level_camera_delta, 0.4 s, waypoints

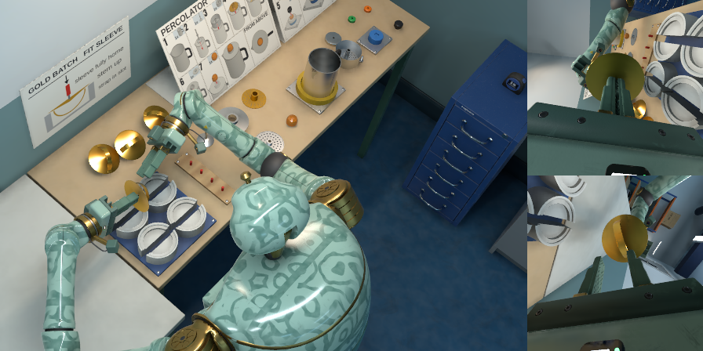R -95 1569 983, -48 28 -83, 40 -77 -49, 36. L -121 1577 907, 68 16 71, -16 98 -7, 2. Base. Camera 2559, 11 84 53, 99 -13 0

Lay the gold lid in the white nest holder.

R470520540516538474500 L520520490480520542498 B500500500
